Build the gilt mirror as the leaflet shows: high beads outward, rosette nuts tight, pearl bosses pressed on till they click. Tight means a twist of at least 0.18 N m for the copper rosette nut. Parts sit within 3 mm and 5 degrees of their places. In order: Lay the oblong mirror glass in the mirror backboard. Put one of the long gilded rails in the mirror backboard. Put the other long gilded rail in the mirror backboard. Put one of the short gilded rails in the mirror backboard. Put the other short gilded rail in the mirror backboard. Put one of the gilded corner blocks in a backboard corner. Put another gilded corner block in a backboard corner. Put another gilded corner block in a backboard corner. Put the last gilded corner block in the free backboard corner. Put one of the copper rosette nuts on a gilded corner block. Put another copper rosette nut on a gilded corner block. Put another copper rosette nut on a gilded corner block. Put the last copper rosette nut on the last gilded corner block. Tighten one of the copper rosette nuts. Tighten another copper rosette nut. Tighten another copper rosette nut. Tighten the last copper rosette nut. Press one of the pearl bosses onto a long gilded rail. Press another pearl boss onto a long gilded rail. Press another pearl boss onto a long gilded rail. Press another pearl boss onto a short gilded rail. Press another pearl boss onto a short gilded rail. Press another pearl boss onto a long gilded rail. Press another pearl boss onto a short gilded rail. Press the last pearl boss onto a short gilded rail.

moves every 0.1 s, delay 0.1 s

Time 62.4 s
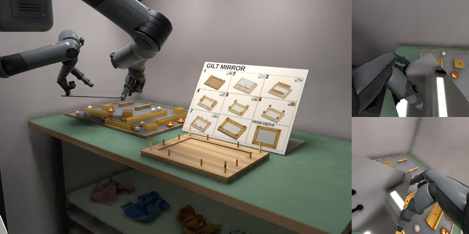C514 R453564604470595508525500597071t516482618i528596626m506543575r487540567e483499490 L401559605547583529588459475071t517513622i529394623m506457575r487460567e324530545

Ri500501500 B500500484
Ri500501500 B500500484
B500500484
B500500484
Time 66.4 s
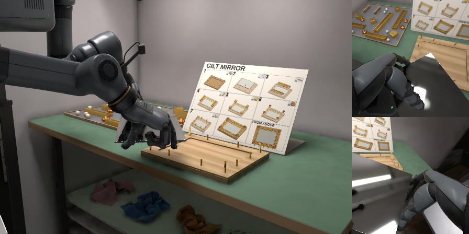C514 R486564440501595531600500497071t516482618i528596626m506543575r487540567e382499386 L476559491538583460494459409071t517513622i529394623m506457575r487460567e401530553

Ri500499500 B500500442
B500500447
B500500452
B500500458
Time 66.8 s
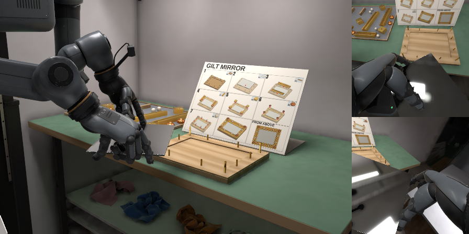C514 R473564419506595531598500479071t516482618i528596626m506543575r487540567e361499385 L472559472531583454478459411071t517513622i529394623m506457575r487460567e410530546

R501499508i500498501 L499499497 B500500464
B500500471
B500500478
Ri500498500 B500500484
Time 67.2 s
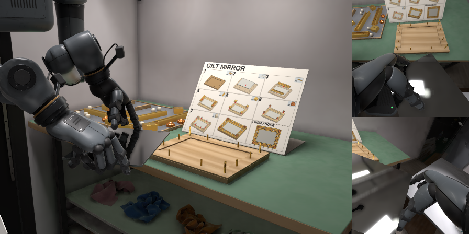C514 R463564408510595530595500468071t516482618i528596626m506543575r487540567e348499387 L468559460525583451468459415071t517513622i529394623m506457575r487460567e414530541

Ri500499500 B500500491
R502498507 L499499496 B501500497
B508500500
B519500501
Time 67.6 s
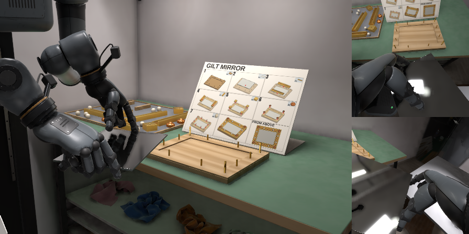C514 R460564405511595529594500465071t516482618i528596626m506543575r487540567e344499388 L467559457523583450465459416071t517513622i529394623m506457575r487460567e416530540

Ri500499500 L501501494499501500500 B531500501
Ri500500499 B541500501
Ri500501500 B549500500
Ri500500501 B556500500
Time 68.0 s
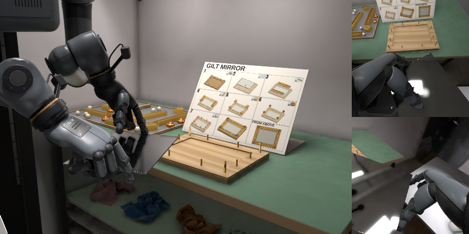C514 R469564397511595529594500465071t516482618i528596626m506543575r487540567e353499379 L476559449524583450465459416071t517513622i529394623m506457575r487460567e425530531

Ri500499501 B561500500
Ri500498500 B564500501
Ri500499500 L499499495 B564500501
Ri500501499 B562500501
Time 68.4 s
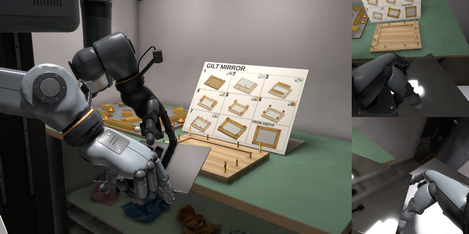C514 R488564378511595529594500465071t516482618i528597626m506543575r487540567e372499360 L495559430524583450465459416071t517513622i529394623m506457575r487460567e444530512

B557500500
B551500500
Ri500501500 B543500500
Ri500500501 B533500500
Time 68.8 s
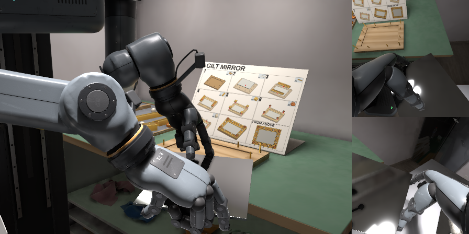C514 R507564360511595530594500465071t516482618i528597625m506543575r487540567e391499342 L514559412524583450465459415071t517513622i529394623m506457575r487460567e462530495

Ri500499500 B521500500
B509500500
Ri500500499 B502500501
Ri500501500 B499500503
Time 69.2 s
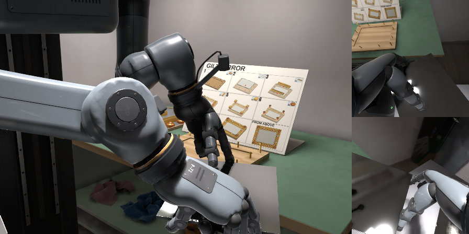C514 R515565353510595530594501465071t516482618i528597626m506543575r487540567e398499335 L521560404524583450466459415071t517513622i529394623m506457575r487460567e469530488

B499500505
Ri500498501 B500500508
Ri500498500 B500500511
B500500513
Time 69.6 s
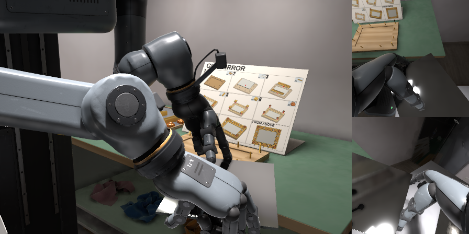C514 R515564355510595530594500466071t516482618i528597626m506543575r487540567e400499335 L521559407525583450466459415071t517513622i529394623m506457575r487460567e469530488

Rt506500501i500499500 B500500513
Ri500499501 B500500514
Ri500498501 B500500515
Rt506500500i500498500 B500500517
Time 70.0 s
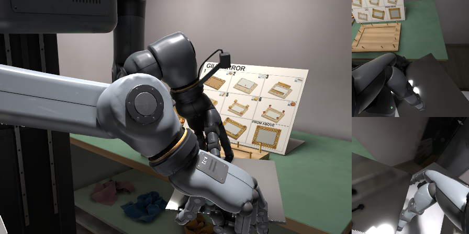C514 R519564359509595530595500470071t516482619i528596626m506543575r487540567e404499334 L523559411527583451470459414071t517513622i529394623m506457575r487460567e467530490

Ri500499500 B500500517
B500500517
B500500516
B500500515
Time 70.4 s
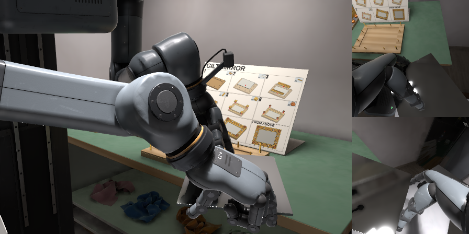C514 R524564364508595530597500475071t517482618i528596626m506543575r487540567e410499334 L525559416529583453475459412071t517513622i529394623m506457575r487460567e465530492

B500500514
B500500514
B500500512
B500500510
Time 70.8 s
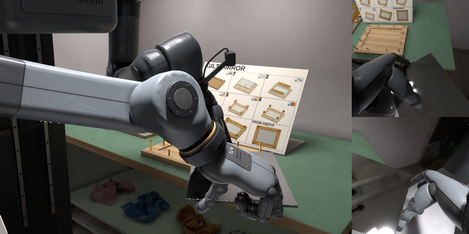C514 R527564368506595531598500480071t517482618i528596626m506543575r487540567e415499333 L526559421531583454479459411071t517513622i529394623m506457575r487460567e463530494

Rt505500501i500499500 B500500508
Ri500500499 B500500506
Ri500501500 B500500504
Ri500500501
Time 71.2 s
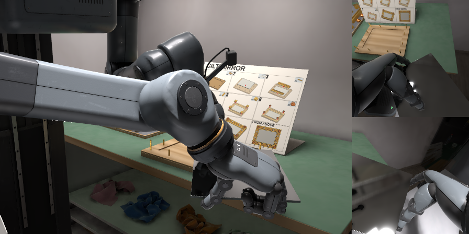C514 R530564371505595531598500482071t517482619i528596626m506543575r487540567e418499333 L527559423532583455481459411071t517513622i529394623m506457575r487460567e462530496

Ri500498501 B500500502
Ri500498500 B500500503
Rt505501500i500500499 B500500506
Ri500502499 B500500509
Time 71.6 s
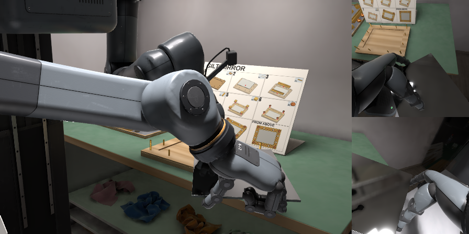C514 R530564372505595531599500483071t517482619i528595626m506543575r487540567e419499333 L527559424533583455482459411071t517513622i529394623m506457575r487460567e461530496

R500499507 B500500511
Ri500501500 B500500513
Ri500499500 B500500514
B500500516
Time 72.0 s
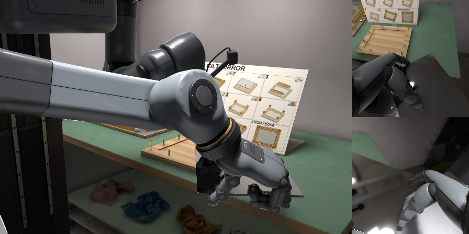C514 R533564376504595531599500486071t517483619i528597625m506543575r487540567e423499333 L528559427534583456484459410071t517513622i529394623m506457575r487460567e460530497

B500500516
Ri500498501 B500500516
Ri500497501 B500500516
B500500516
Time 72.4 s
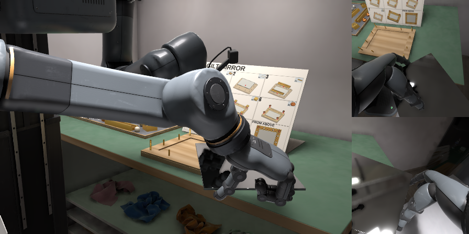C514 R536564381503595531600500491071t517483618i528596626m506543575r487540567e429499333 L529559433536583458489459409071t517513622i529394623m506457575r487460567e458530499

Ri500498501 B500500515
Ri500499500 B500500514
B500500512
Ri500499500 B500500510
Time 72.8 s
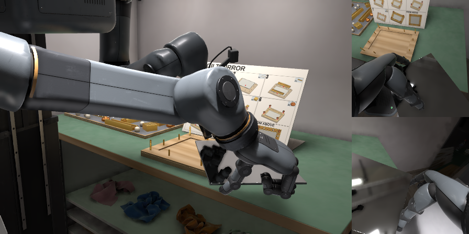C514 R539564387501595531600500496071t517482618i528596626m506543575r487540567e435499334 L529559438538583460494459409071t517513622i529394623m506457575r487460567e455530501

B500500507
B500500505
Rt505500501 B500500503
hold
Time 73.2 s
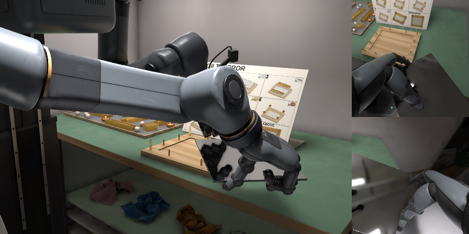C514 R541564389500595531600500498071t517482618i528596626m506543575r487540567e437499334 L530559440539583461495459409071t517513622i529394623m506457575r487460567e454530501

Ri500499500 B500500502
B500500505
B500500508
B500500510
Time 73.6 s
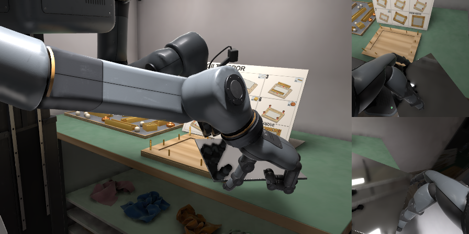C514 R541564390500595531600500499071t516482619i528596626m506543575r487540567e438499334 L530559441540583461496459409071t517513622i529394623m506457575r487460567e453530502

B500500512
B500500514
B500500515
B500500516
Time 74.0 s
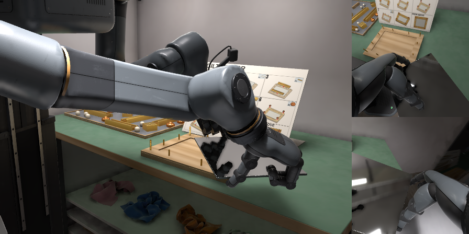C514 R543564395499595531600500503071t516482619i528596626m506543575r487540567e442499335 L530559445541583463499459409071t517513622i529394623m506457575r487460567e451530503

B500500517
B500500517
Rt504501500 B500500516
B500500515
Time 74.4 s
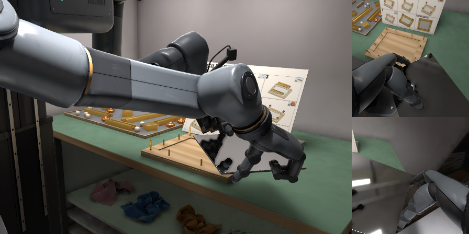C514 R546564401497595531600500508071t516482619i528596626m506543575r487540567e448499336 L530559451543583465504459409071t517513622i529394623m506457575r487460567e449530504

B500500514
B500500513
Rt505500501 B500500511
B500500509
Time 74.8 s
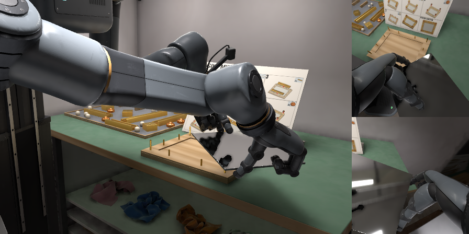C514 R548564407496595531599500512071t516482618i528596626m506543575r487540567e453499337 L530559456544583467508459409071t517513622i529394623m506457575r487460567e446530505

Ri500498501 B500500506
B500500503
B500500501
B500500502
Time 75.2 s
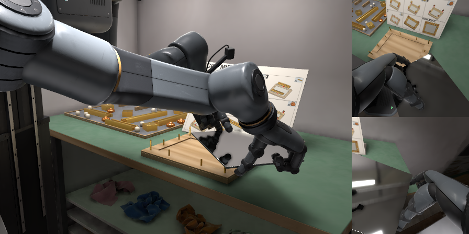C514 R549564409495595531599500514071t516482619i528596626m506543575r487540567e455499338 L530559458545583467510459409071t517513622i529394623m506457575r487460567e445530506

Ri500499499 B500500504
Ri500500499 B500500507
Ri500501499 B500500509
Ri500501500 B500500512
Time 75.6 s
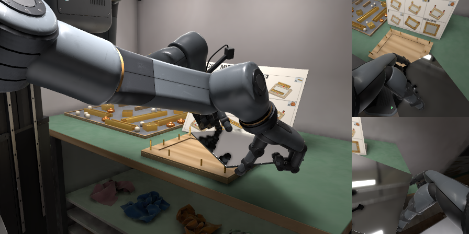C514 R549564411495595531599500515071t516482619i528595625m506543575r487540567e457499339 L529559459545583468511459409071t517513622i529394623m506457575r487460567e444530506

B500500513
Ri500499501 B500500515
Ri500498501 B500500516
B500500517
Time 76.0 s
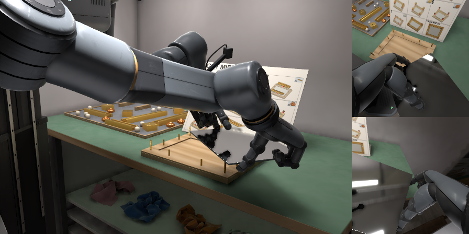C514 R550564416494595531598500519071t516482619i528596626m506543575r487540567e461499340 L529559463547583470514459410071t517513622i529394623m506457575r487460567e442530507

B500500516
Rt506500500i500499500 B500500516
B500500515
Ri500500499 B500500514
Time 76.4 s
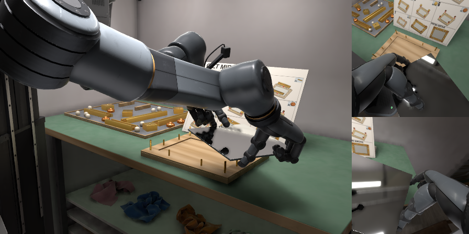C514 R552564422492595530597500524071t516482619i528596626m506543575r487540567e466499342 L528559469548583472519459411071t517513622i529394623m506457575r487460567e439530508

Ri500501500 B500500512
Ri500501500 B500500511
B500500509
Ri500499500 B500500506
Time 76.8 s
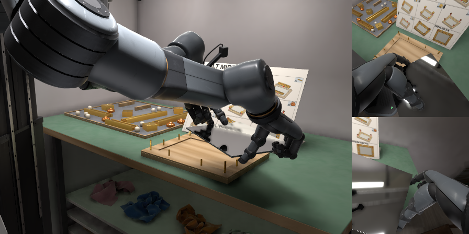C514 R553564428491595530596500528071t516482618i528597626m506543575r487540567e470499344 L527559473549583474523459412071t517513622i529394623m506457575r487460567e437530509

B500500503
hold
B500500502
B500500504
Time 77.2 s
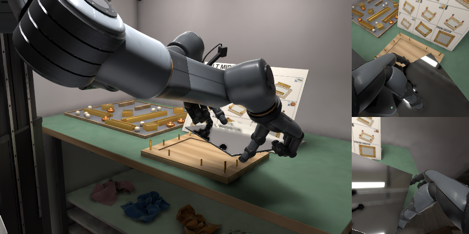C514 R553564429491595530596500529071t516482618i528596626m506543575r487540567e472499345 L527559474549583475524459412071t517513622i529394623m506457575r487460567e436530509

B500500507
B500500510
B500500513
Ri500499500 B500500514
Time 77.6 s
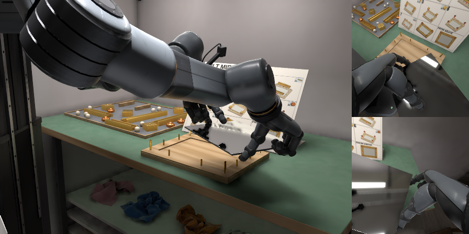C514 R554564432490595530595500531071t516482618i528596626m506543575r487540567e474499346 L526559476550583476525459412071t517513622i529394623m506457575r487460567e435530509

B500500515
B500500516
Ri500499501 B500500516
Ri500498501 B500500516
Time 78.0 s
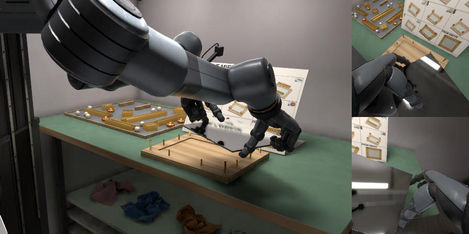C514 R554564438489595529594500535071t516482618i528596626m506543575r487540567e479499348 L525559481551583478529459414071t517513622i529394623m506457575r487460567e432530510

Ri500498500 B500500516
B500500515
Rt505501501i500500499 B500500514
Ri500500501 B500500512
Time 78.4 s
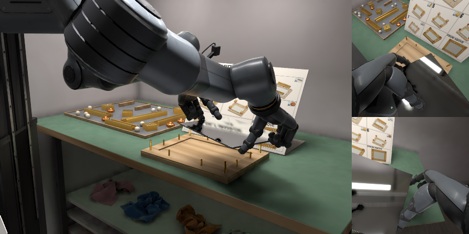C514 R555564444487595529592500540071t517482618i528595626m506543575r487540567e483499351 L523559486552583481534459415071t517513622i529394623m506457575r487460567e429530510

Ri500500501 B500500510
B500500508
Ri500498500 B500500506
Ri500501499
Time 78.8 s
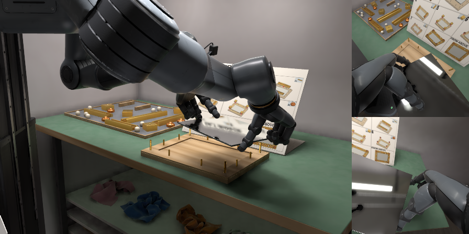C514 R555564449486595528590500543072t517482618i528596626m506543575r487540567e487499353 L522559490553583482536459416071t517513622i529394623m506457575r487460567e427530510

Ri500504499 B500500501
Ri501506498 B500500502
Ri501507498 B500500506
Ri501507497 B500500509
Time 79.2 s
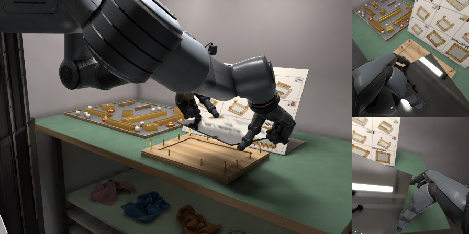C514 R555564450486595528590500543072t517482618i528598626m506543575r487540567e487499354 L522559490553583483537459417071t517513622i529394623m506457575r487460567e427530510

Rt504501500i501508497 B500500512
Ri501507497 B500500514
Ri501508497 B500500515
B500500516
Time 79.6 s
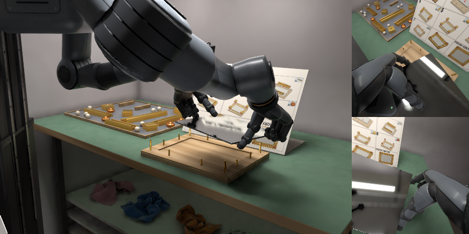C514 R555564455485595528588500547073t516483619i529602625m506543575r487540567e492499357 L520559494553583485540459418071t517513622i529394623m506457575r487460567e424530510

Ri501507497 B500500516
Rt506498500i501507497 B500500516
Rt506498500 B500500515
Ri501507497 B500500513
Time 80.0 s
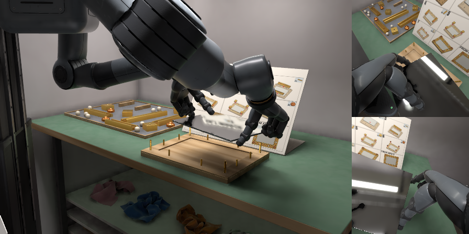C514 R554564461484595527586500551073t516484619i529604624m506543575r487540567e495499359 L518559498554583487544459420071t517513622i529394623m506457575r487460567e422530511

Ri501507497 B500500511
B500500508
Rt507498500i501507497 B500500506
Ri501507497 L502499496
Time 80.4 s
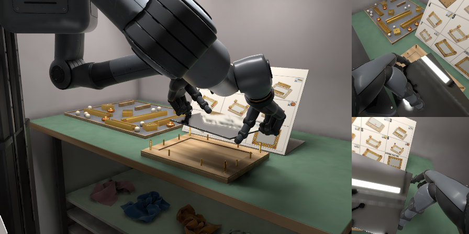C514 R554564466483595526584500554073t516485619i529604624m506543575r487540567e498499362 L516559502554583489547459422071t517513622i529394623m506457575r487460567e419530511

Ri501507497
hold
hold
Rt508498499
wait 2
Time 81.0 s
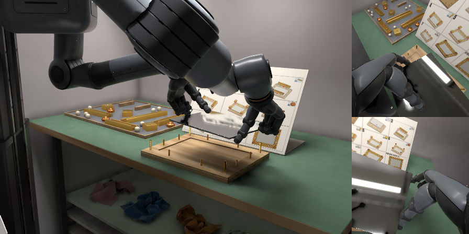C514 R553564466483595526584500555074t516484619i529606623m506543575r487540567e499499362 L516559502554583489547459422071t517513622i529394623m506457575r487460567e419530511

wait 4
Ri501505498
hold
Ri501504499
hold
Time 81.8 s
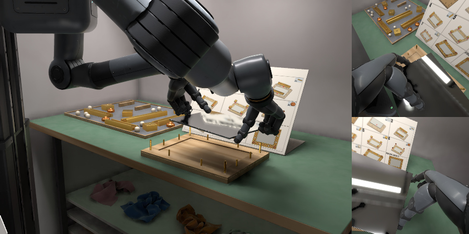C514 R553564466483595526584500555075t516484619i529608623m506543575r487540567e499499362 L516559502554583489547459422071t517513622i529394623m506457575r487460567e419530511

Rt508498500i500502499
Ri500502500
hold
Ri500501500
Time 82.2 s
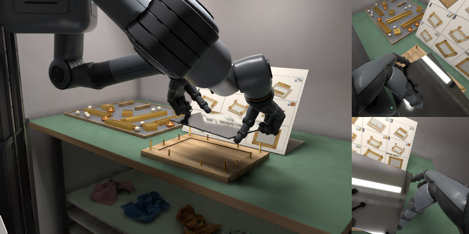C514 R553564466483595526584500555075t517484619i529608623m506543575r487540567e499499362 L516559502554583489547459422071t517513622i529394623m506457575r487460567e419530511

Ri500501500
Ri500501500
hold
Ri500501500
Ri500501500
Rt507499500
Ri500499500
Ri500501500
Ri500501500
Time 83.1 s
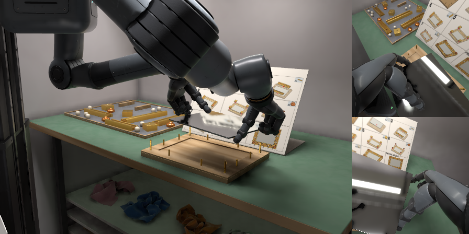C514 R554564466483595526584500555075t517483619i529605624m506543575r487540567e499499362 L516559502554583489547459422071t517513622i529394623m506457575r487460567e419530511

Rt506500500
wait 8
Rt505500500
hold
hold
Rt505500501
hold
hold
hold
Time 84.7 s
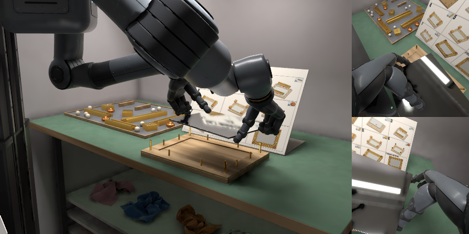C514 R554564466483595526584500554075t517482619i529605624m506543575r487540567e499499362 L516559502554583489547459422071t517513622i529394623m506457575r487460567e419530511

hold
hold
hold
hold
hold
Ri500502499
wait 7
Ri500503499
hold
Ri500503499
hold
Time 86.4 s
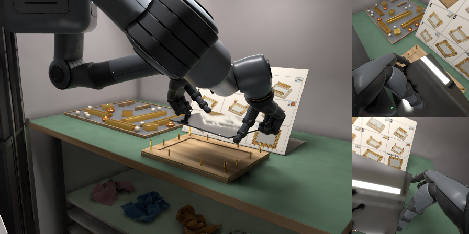C514 R554564466483595526584500554076t516482619i529606624m506543575r487540567e498499362 L516559502554583489547459422071t517513622i529394623m506457575r487460567e419530511

Rt505500500
hold
R494498509501499500500 L502499497499500499500
R493498514501498500500 L501499498499499499500
R492498519501496501500 L498499502500498499500
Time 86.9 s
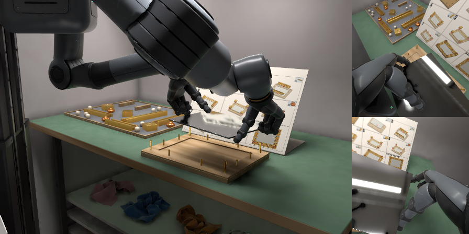C514 R553564467483595526583500555075t516483619i529607623m506543575r487540567e499499363 L516559503555583490548459422072t517513622i529393623m506457575r487460567e419530510

R492498524501495501500 L496499506500497499500
R492498529501493500500t507499500i500499500 L494499509499496499500
R491499532501492500500 L492499511499495499500
R490502533501492500500 L491503512499494499500i498519505
